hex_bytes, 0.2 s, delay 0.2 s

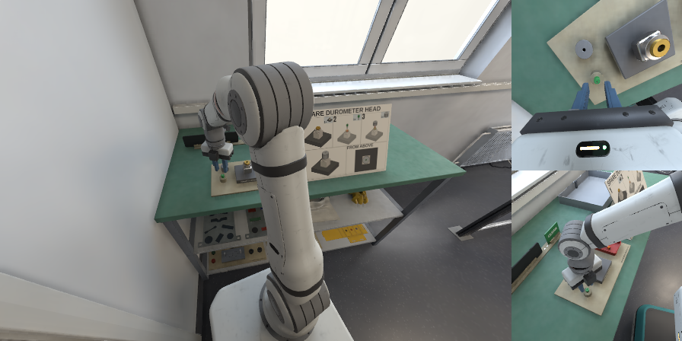R -144 481 526, 1 100 0, 97 -1 -26, 28. Camera 560, 0 68 73, 100 0 0

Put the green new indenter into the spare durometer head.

8057FE804800800800BDB
